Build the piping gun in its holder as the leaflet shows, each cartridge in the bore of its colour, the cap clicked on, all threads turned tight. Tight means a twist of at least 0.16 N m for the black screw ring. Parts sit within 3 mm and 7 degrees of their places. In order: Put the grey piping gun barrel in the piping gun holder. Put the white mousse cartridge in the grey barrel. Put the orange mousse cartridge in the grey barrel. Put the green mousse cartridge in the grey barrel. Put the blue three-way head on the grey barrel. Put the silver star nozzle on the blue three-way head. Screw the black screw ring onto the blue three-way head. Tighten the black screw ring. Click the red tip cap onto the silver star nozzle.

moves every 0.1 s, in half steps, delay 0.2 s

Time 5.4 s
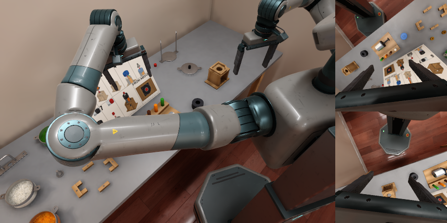C552 R586658427500600500404500471128e652605478 L464646400512598516408517466128e450598308

L505528522513502490500e481574510
L509526528513504490500e480576518
L513526534513506490500e480574528
L517524542513508490500e478578536
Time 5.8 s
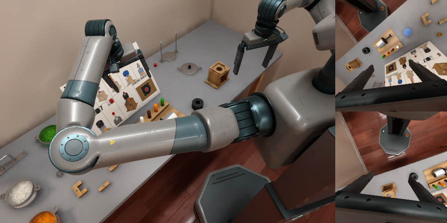C552 R586658427500600500404500471128e652605478 L463650403518596523409525467128e447609307

L522522549513510490500e479574545
L528518554512512492500e480570553
L535516559512514494500e481566562
Re500500500 L541512564512516494500e483558569
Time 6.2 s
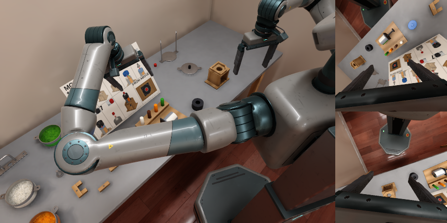C552 R586658427500600500404500471128e652605478 L466654410525593528409533474128e444620311

L548508568511518496500e482552576
L554502573513520497500e486544587
L563496575511524499500e489536596
L568494571509526502500e492526602
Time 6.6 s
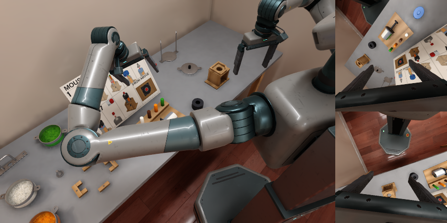C552 R586658427500600500404500471128e652605478 L471657420530590532408537484128e441630320

L572492564506526505500e495514599
L572492554503526505500e499502597
L567490541498524506500e501490591
L562490532495522506500e503480582
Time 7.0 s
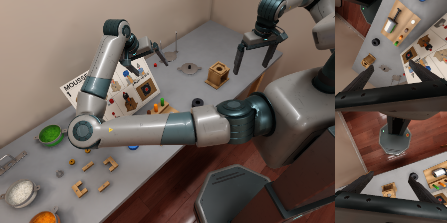C552 R586658427500600500404500471128e652605478 L482656432534589531407536498128e440635336

L555492524491520508500e504470578
Re500502500 L550492520490518510500e508466573
L546490517490518512500e510460570
L541488513490516512500e511456563
